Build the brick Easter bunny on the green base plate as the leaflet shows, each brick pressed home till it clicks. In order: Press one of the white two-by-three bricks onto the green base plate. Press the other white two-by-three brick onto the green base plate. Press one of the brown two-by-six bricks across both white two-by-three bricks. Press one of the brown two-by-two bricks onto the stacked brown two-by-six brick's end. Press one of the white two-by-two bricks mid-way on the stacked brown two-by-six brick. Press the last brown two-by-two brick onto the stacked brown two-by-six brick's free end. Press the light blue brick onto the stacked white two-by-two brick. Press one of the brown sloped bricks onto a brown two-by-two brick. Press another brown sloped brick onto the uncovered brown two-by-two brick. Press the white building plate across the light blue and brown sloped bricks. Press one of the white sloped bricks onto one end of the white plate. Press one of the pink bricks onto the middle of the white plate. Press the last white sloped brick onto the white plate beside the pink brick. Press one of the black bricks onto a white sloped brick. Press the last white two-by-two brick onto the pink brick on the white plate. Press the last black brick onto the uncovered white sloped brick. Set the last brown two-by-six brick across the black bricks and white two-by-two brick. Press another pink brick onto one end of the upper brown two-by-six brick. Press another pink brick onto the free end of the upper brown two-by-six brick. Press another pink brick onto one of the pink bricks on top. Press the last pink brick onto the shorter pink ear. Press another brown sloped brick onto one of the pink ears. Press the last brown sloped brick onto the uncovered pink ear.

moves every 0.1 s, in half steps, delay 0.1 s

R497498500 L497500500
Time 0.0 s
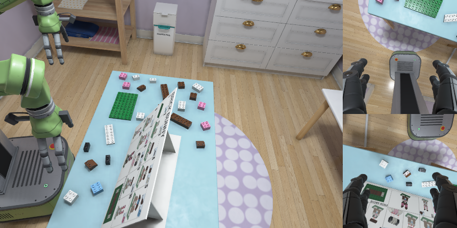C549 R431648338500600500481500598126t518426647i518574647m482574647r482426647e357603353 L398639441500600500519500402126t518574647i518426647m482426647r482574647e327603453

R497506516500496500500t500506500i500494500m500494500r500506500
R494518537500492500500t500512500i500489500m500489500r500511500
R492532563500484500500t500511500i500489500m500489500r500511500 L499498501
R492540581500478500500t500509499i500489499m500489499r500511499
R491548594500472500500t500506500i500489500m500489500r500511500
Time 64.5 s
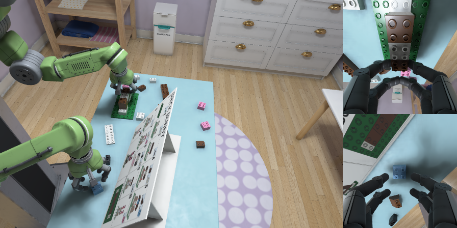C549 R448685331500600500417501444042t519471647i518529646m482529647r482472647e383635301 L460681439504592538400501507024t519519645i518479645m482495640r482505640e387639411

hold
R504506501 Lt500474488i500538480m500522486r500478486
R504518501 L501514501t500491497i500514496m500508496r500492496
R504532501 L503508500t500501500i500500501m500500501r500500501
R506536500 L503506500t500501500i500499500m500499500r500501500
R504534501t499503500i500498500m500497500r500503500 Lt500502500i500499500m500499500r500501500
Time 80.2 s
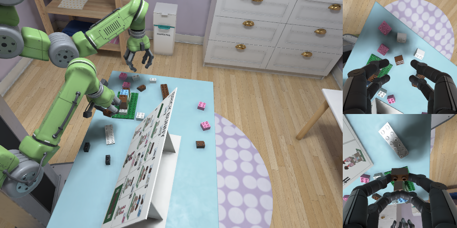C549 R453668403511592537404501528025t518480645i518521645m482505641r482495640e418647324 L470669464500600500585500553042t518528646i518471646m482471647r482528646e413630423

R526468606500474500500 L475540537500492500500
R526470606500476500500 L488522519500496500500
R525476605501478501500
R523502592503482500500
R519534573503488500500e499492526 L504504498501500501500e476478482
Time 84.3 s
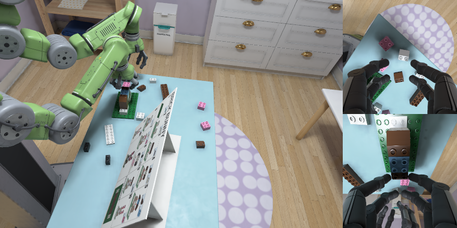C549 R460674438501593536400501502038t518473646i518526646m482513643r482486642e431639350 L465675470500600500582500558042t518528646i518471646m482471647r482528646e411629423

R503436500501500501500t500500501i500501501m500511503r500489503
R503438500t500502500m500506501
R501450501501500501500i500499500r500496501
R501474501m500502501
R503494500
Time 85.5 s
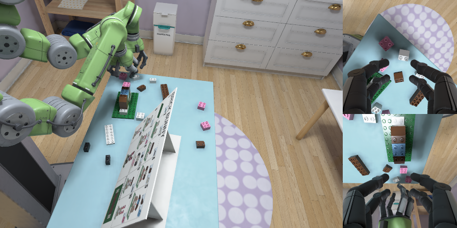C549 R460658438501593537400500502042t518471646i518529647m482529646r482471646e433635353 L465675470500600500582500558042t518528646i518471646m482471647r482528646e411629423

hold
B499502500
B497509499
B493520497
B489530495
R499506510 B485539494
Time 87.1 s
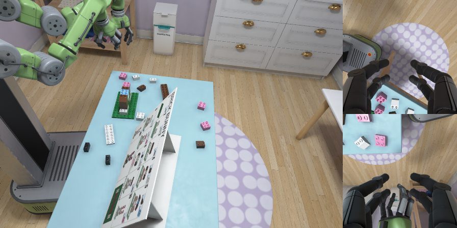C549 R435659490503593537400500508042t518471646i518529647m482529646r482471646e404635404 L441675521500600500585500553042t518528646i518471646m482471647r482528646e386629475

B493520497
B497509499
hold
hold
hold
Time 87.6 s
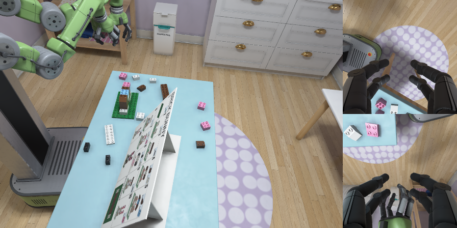C549 R432659495503593537400500508042t518471646i518529647m482529646r482471646e400636412 L439675527500600500585500552042t518528646i518471646m482471647r482528646e382629483

hold
hold
hold
hold
hold
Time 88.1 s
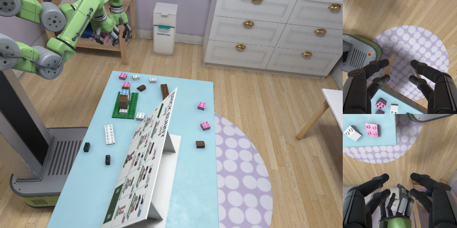C549 R432659496503593537400500508042t518471646i518529647m482529646r482471646e400635413 L439675527500600500585500552042t518528646i518471646m482471647r482528646e382629483

L504502498
Rt500495502i500504502m500505502r500495502
Rt500482504i500518503m500518504r500482504
Rt500471503i500533502m500533502r500467502 L503504500
Rt500462499i500538499m500538499r500462499
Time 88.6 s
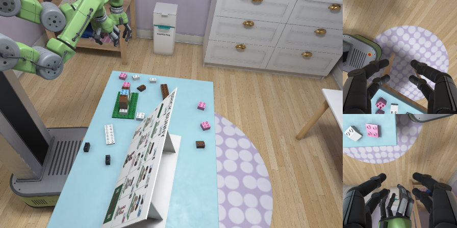C549 R432659496503593537400500508063t518460650i518539649m482539649r482461650e400635413 L439675527500600500585500552042t518528646i518471646m482471647r482528646e382629483

Rt500471496i500529496m500529496r500471496
hold
hold
hold
Ri500501500
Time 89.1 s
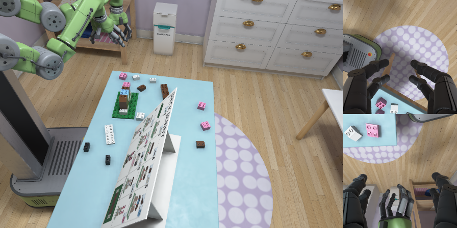C549 R432659495503593537400500508126t518426646i518573646m482573646r482427647e400635413 L439675527500600500585500552042t518528646i518471646m482471647r482528646e382629483

Rm500501500r500499500
R503502497t500505500i500497500m500497500r500502500
R505494486t500511500i500491500m500491500r500508500
R508488470499498501500t500513500i500488500m500487500r500512500
R514496445496496502500t500511500i500488500m500488500r500511500
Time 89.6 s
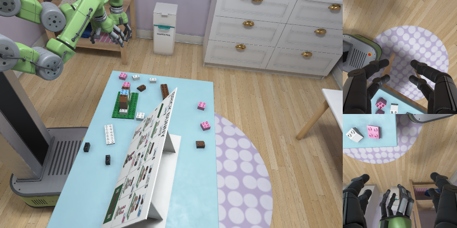C549 R432657494503593537400500508118t518433647i518568647m482567647r482432647e400636412 L439675527500600500585500552042t518528646i518471646m482471647r482528646e382629483

R517512424494494500500t500507500i500488500m500488500r500511500
R519520410492492501500t500505500i500488500m500488500r500511500
R520520402490492499500t500504500i500488500m500488500r500511500
R520520402489492501500t500505500i500488499m500488498r500511500
R520524402489490501500t500507500i500488494m500488493r500512496
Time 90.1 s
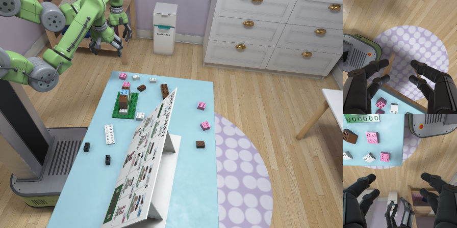C549 R436659472501595532400500502089t518445647i518549647m482549647r482449647e398639401 L439675527500600500585500552042t518528646i518471646m482471647r482528646e382629483

R521524404489490501500t500508500i500488489m500487488r500512492
R520524402487490499500t500509499i500487485m500488486r500512486
R520522402487488499500t500509495i500490489m500491490r500511487
R520524402486488501500t500509492i500497494m500497495r500504493
R520524402486488501500t500509489i500498499m500498499r500504497
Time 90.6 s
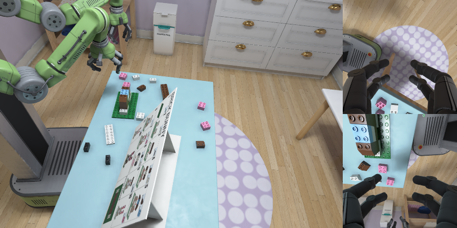C549 R440664446498597523400500493057t518458644i518530631m482530631r482468633e394640389 L439675527500600500585500552042t518528646i518471646m482471647r482528646e382629483

R520524402486488498500t500512489i500499500r500499500
R520524402486488498500t500511497i500490497m500491497r500508497
R520524402487490499500t500496504i500499500m500499500r500500499
R520522402489490498500t500497501i500501500r500501499
R520522402489490498500t500500495
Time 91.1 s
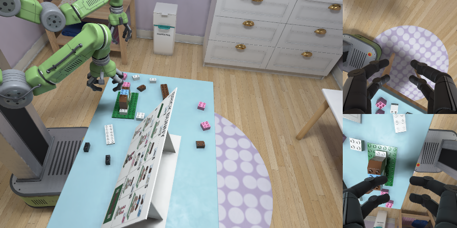C549 R444668420497599512401499483043t518467637i518526630m482526630r482472630e388637380 L439675527500600500585500552042t518528646i518471646m482471647r482528646e383629483

R520524402487490497500t500505493
R520524402489490498500t500506497i500491497m500491497r500509497
R518528404489492498500t500498500i500501500m500501500r500500501
R519534407489492498500t500500499r500499501
R514550424491494498500t500500499
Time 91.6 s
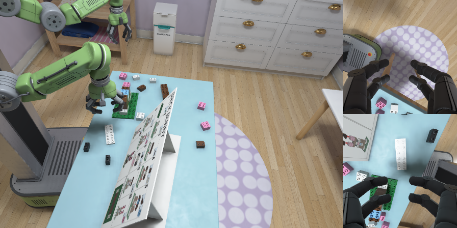C549 R449674392499600503403500474042t518470631i518527630m482527630r482473630e382636375 L439675527500600500585500552042t518528646i518471646m482471647r482528646e383629483

R512562444494496498500
R508562470496498499500
R505552488
R504534498
hold
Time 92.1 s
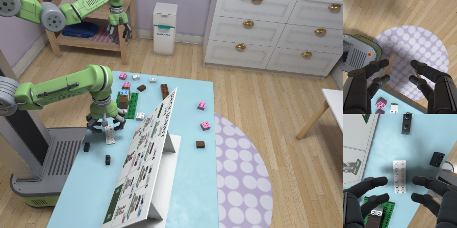C549 R450687384499600500404499472042t518471630i518529630m482529631r482471631e380641375 L439675527500600500585500552042t518528646i518471646m482471647r482528646e383629483

Re461460495
hold
R501508499 L504504498
R500532500 L512506484
R500558500500498500500 L521510465499502499500
R501560501 L533514441494502498500
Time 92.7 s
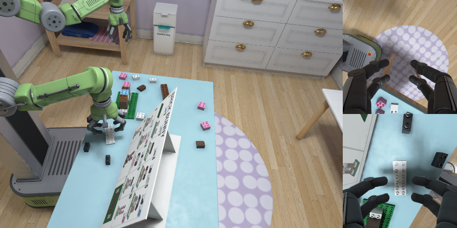C549 R450689384500600500404500472042t518471630i518529630m482529631r482471631e379642375 L440675526500600500585500552042t518528646i518471646m482471647r482528646e382629483

R501546501t500505500i500498500m500498500r500502500 L542514425493504496500
R503528500t500507500i500492500m500492500r500508500 L549516415491504495500
R503516500i500488500m500489500r500511500 L550518408491504495500
Rm500495500r500505500 L551518406490506494500
Ri500499500m500495500 L551516406490506494500
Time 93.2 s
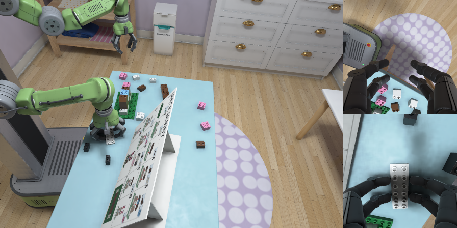C549 R450698385500600500404500471030t518477630i518523630m482523631r482477630e378644375 L450678506503600494587500550042t518528646i518471646m482471647r482528646e383632479

Rt500503497i500491495m500490495r500511495 L551518406488506495500
R501504499t500511493i500480488m500479488r500522487 L553518408488506495500
R501486499t500518489i500471480m500471480r500531479 L550518411490504494500
R501464501i500473482 L546516415491504495500
R506436508500504500500 L537516434493504496500
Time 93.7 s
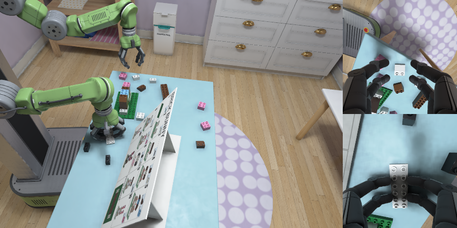C549 R450697385500600500404500471026t518478630i518520629m482520630r482478630e378644375 L462681481507599486589501545042t518528646i518471646m482471647r482528646e388635476

R508418518500508500500m500473482 L526516456
R514412539500512500500 L514514478
R516418560500516503500i500473483
R522430578500518503500 L506506500499500499500
R527444590501518501500
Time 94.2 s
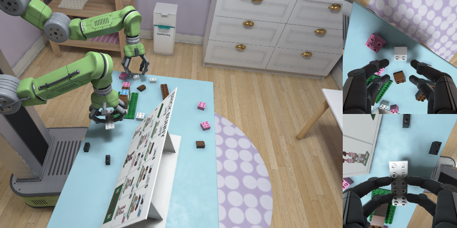C549 R451676392500600500402500479026t518478630i518520629m482520629r482478630e384638376 L467683470508598483590500543042t518528646i518471646m482471647r482528646e391636475

R530470599501518501500t500516489i500474484m500474483r500529480
R530496602500518500500
R527518599500516500500t500515491i500475485m500475485r500528482
R524532588503514500500i500476485
R518538564503510500500i500475484m500475484
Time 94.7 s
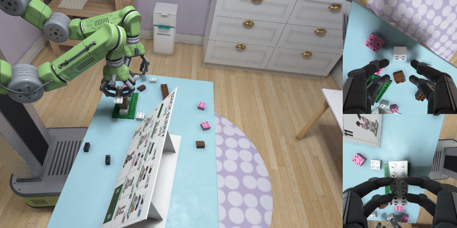C549 R458669417500600499400500495024t518479630i518519629m482520630r482478630e398634385 L468684470508598482590500543042t518528646i518471646m482471647r482528646e391636475

R512536540t500511492i500476484r500528482
R507526519501502499500t500510493i500477485m500477485r500527483 L503504500
Re470466489
Re469462486
hold
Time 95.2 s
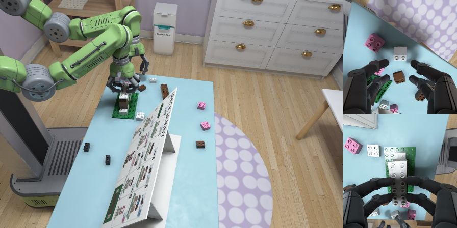C549 R460675427500600500400500501021t518481629i518518629m482519630r482478631e402638389 L468684470508598482590500543042t518528646i518471646m482471647r482528646e391636475

Re471460488
R504508501
Rm500476484r500528482
L504506498
hold
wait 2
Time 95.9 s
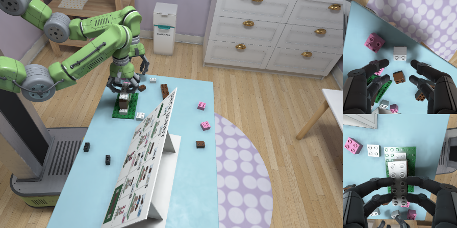C549 R460675427500600500400500500021t518481629i518518629m482519630r482478631e402638389 L468684470508598482590500543042t518528646i518471646m482471647r482528646e391636475

R499508504500504497500
R495510509501508496500
R496512507501506496500
R502512504
R503510500t501508495i500481488m500480487r500524486
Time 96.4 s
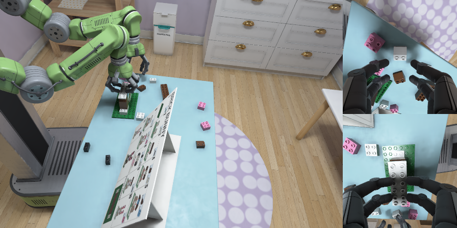C549 R459676428503600501400503504021t518481628i518518629m482519630r482478631e400639389 L468684470508598482590500543042t518528646i518471646m482471647r482528646e391636475

R501508499t501507496i500482489m500481488r500522487
R504506498r500523487
R507506498t500508496i500481488m500480487r500525485
R506506502t499509495i500479487m500478486r500526484
R503510505t499506497i500483490m500482489r500523487
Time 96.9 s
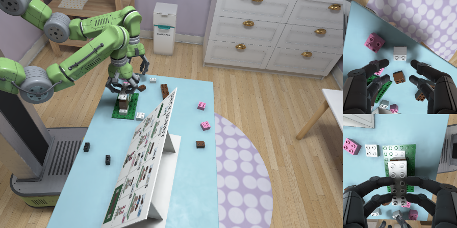C549 R460676428503600501400503504021t519481628i518518629m482519629r482477631e400639389 L468684470508598482590500543042t518528646i518471646m482471647r482528646e391636475

R502522504
R501534499t500507496i500482489m500480488r500524486
R500534497t500510495i500479487m500477485r500527483
Rt500513493i500476484m500474483r500530480
Rt500514493i500475483m500473482r500531480
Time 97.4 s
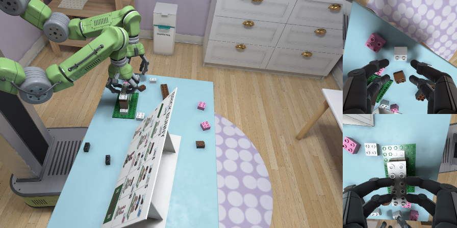C549 R460677428504600501400504504022t518481627i518518628m482519629r482477630e400640389 L467683470508598482590500543042t518528646i518471646m482471647r482528646e391636475

hold
Rt501511495i500477486m500476485r500528484
Rt500507502i500481495m500479494r500525492
Rt500489517i500503515m500501514r500503513
Rt500464522i500536522m500535521r500469520
Rt500450518i500551517m500550516r500454515
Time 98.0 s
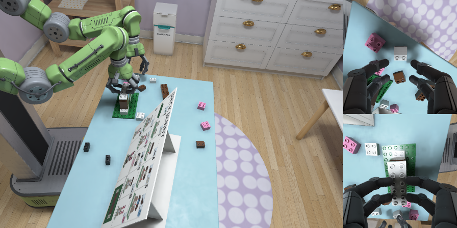C549 R460676428505600502400505504021t518481630i518518632m482519632r482478633e400640389 L467683470508598482590500543042t518528646i518471646m482471647r482528646e391636475

Ri500550505m500550505r500452505
Rt500452512r500472497
Rt500455504i500511497
Rt500484496i500503498
Rt500499498i500498499m500498499r500501499 L499504499
